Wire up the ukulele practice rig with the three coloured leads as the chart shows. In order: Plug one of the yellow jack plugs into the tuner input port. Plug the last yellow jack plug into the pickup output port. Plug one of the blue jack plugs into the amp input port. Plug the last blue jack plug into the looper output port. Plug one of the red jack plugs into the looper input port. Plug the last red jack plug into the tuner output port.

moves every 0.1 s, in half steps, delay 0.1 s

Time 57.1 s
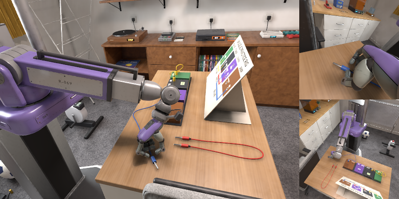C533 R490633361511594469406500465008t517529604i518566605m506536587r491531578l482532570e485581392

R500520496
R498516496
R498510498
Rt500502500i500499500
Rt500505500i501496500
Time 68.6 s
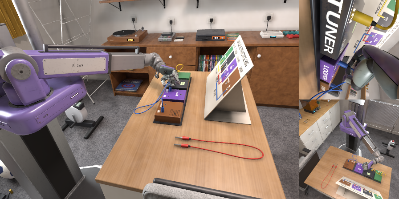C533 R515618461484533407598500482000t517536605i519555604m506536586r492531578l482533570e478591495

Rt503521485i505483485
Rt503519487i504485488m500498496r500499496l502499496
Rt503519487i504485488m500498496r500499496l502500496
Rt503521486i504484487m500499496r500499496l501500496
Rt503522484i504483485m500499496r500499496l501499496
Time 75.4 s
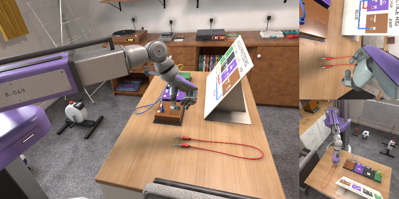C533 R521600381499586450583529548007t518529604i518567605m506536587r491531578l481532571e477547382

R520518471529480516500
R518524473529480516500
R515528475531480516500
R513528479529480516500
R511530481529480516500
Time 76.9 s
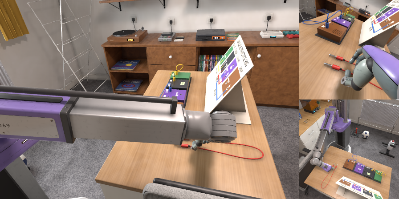C533 R529628371470595511535500594007t518529604i518567605m506536587r491531578l481532571e513577338

hold
hold
hold
R496498500
hold
hold
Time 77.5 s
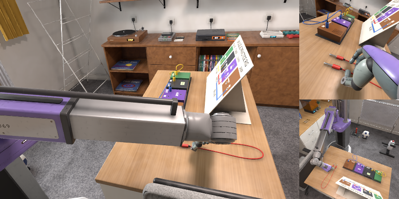C533 R529628371469595512535500594007t518529604i518567605m506536587r491531578l481532571e513578338

R498496498
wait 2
R480504507
R465514514
R463522514
R471528510
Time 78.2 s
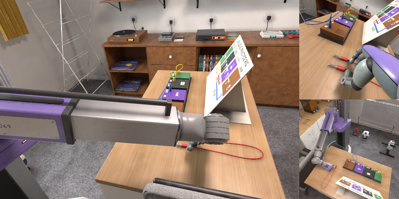C533 R525630373470595512535500594007t518529604i518567605m506536587r491531578l481532571e509579339

R480528507
R488526503
R494522500
R496516500
R498508500
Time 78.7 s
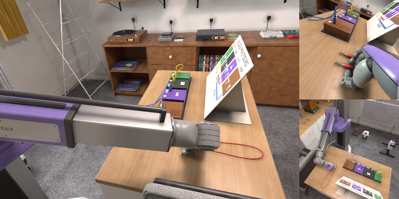C533 R521638374470595512535500594007t518529604i518566605m506536587r491531578l481532571e505585341

hold
Ri500499501
Rt500504500i500496500
hold
Ri500496500
Rt499503501i500496500
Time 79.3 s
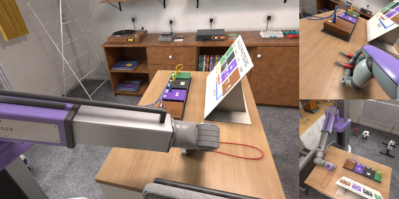C533 R521638374470595512535500594002t518532603i518563604m506536587r491531578l481532571e505586341

Ri500496500
Rt499502501i500496500
Rt500502499i501497498m500500499l501500500
Rt501510494i502490493m500499496r500499496l501500497
Rt502518490i504483488m500498496l502499496
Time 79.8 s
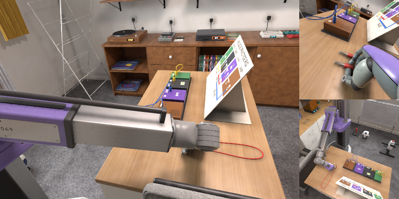C533 R521638374470595511535500594000t518534603i519559604m506536586r491531578l482532570e505586341

Rt501519489i504482487m500498496r500499496
Rt501520488i504481487m500498496r500499496l502500496
Rt501521487m500498496r500499496l502500496
Rm500499496r500499496l501500496
Rt501521486m500499496r500499496l501499496
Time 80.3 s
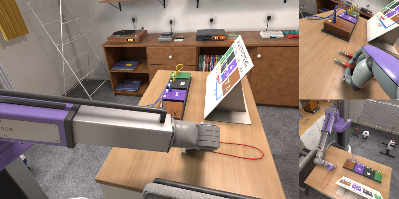C533 R521638374470595511535500594000t519536604i519557603m506533580r492529572l483531563e505586341

R498498500m500499496r500499496l501499496
R496480504500498496500m500499496r500499496
R496458508501498490500t502521485m501499496r500499496l500500498
R493440516503498478500t501517488i503485490m501499496r500500496l500501498
R491434523506498468500t501513491i502489493m500499496r500500496
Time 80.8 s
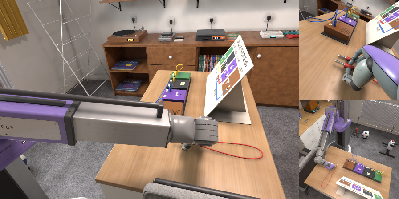C533 R521633376474596511534498594000t518536604i519558603m507532574r492528567l483530558e504582342

R489444525506498466500t500509493i501491495m500500497r500500496l500501498
R489454525506498464500t501512492i502489494
R490460527506500464500t501514490i503487492m500501499r500501498
R490462529506500464500t501512492i503488493m500501499r500501498l501500501
R490464531506498462500t501514490i503486491
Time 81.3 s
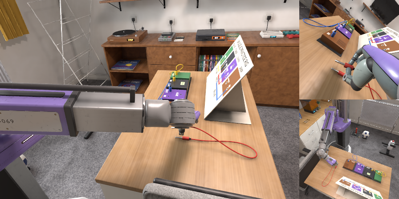C533 R520620383506599516530483594000t518536604i519558604m507532570r492528564l483531555e489571346

R490464533504498462500t501512492i503488493
R490464537504500462500t501514490i503487492
R488466541502500462500t501513490
R489466545500500462500t501514490
R489468547500500462500t501516488i503485490
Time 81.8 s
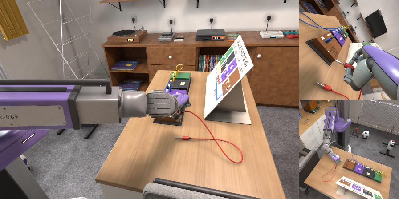C533 R519610393539590518521472594000t518536604i519558604m507532569r492529563l483531556e474568353

R489470549500500462500t502518487i504483488
R489470553498502462500t502520485i504481486
R489472559496502464500t502521484i504481486
R488474563496504464500
R488476567494504462500
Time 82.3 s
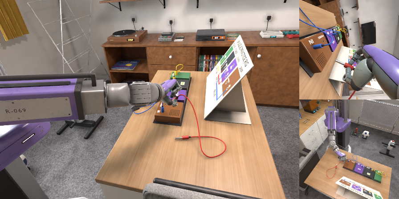C533 R518602408567572515512470594000t518536604i519558604m507532569r492529563l483531556e461568365

R488478573490504463500
R489484579488506465500
R489488585486508467500
R489496587484510469500
R487506591480510471500
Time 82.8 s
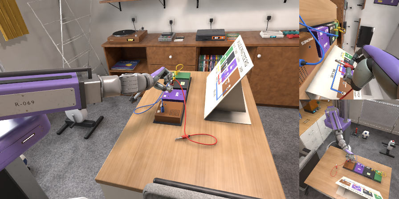C533 R517597428587549503509477597000t518537604i519558604m507532569r492529563l483531556e451571385

R489518589476512475500
R491530585475514481500
R492544569477512489500
R493552549482506497500
R496548526488502501500
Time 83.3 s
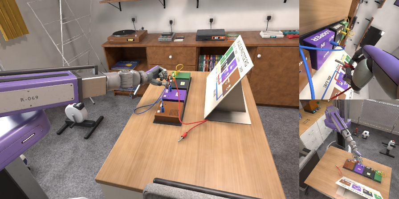C533 R515605449594532485518496598000t518537604i519558604m507532569r492529563l483531556e445579411

R499540510494500502500
R500522502t502517486i503485490
Rt501513490i502489494m500500499l500500499
R498500498500498502500t501510492i502492496
Rt500510494i502489493l500500501
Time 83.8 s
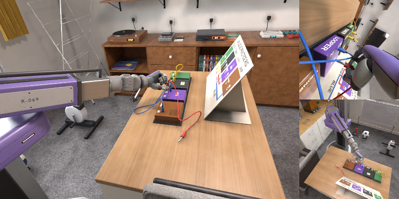C533 R514612452593532483518500598000t519537604i519559604m507532569r492529563l483531555e446585416

Rm500500501
hold
hold
hold
hold
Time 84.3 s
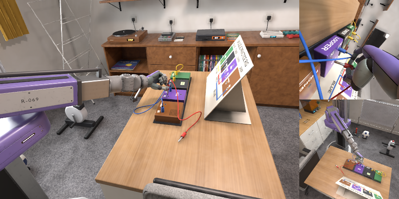C533 R514612452593533484517500598000t518536604i521558604m507532570r492529563l483531556e446585416

R502504502502502496500
R502510506506502494500
R500512504
R500510500502498498500
R500510498
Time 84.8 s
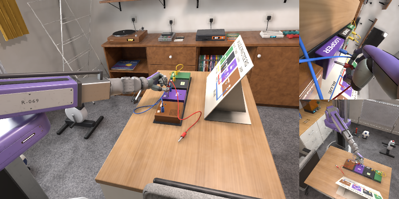C533 R515614452594531484518497598000t517536604i521558604m507532570r492529563l483531556e446588417

R498508498
R498506496
R498506494
R498504494t501512493i500488493
Rt502514491i501486491
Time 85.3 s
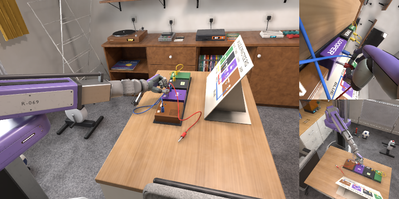C533 R515617452594530484517497598000t518536604i521558604m507532570r492529563l483531556e446590416

Rt502516489i501484489
Rt502518488i502482488
Rt502514491i503486491m500500499
Rt501511494i502489494
Rl501500501
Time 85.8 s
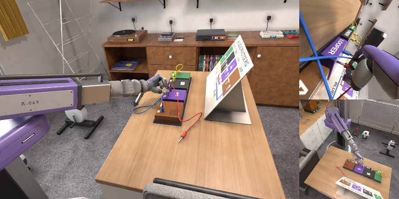C533 R514617452594530484517497598000t518536605i519558604m507532570r492529563l483531556e446591416

hold
R500500498t501511493
R498506496498500500500
R496514496496500502500
R496518496496500502500
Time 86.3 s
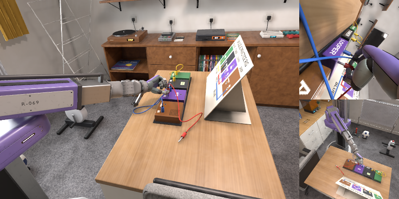C533 R514618452594530484517498598000t518536605i519558604m507532569r492529563l483531556e446591416

R498522496t502512492i503488492m500500501r499500500
R502524498498500500500t502515491i503486490
R500526498t503517489i504484488
R500526498t504519488i504482487r500500499
R502522498t505520486i504481486
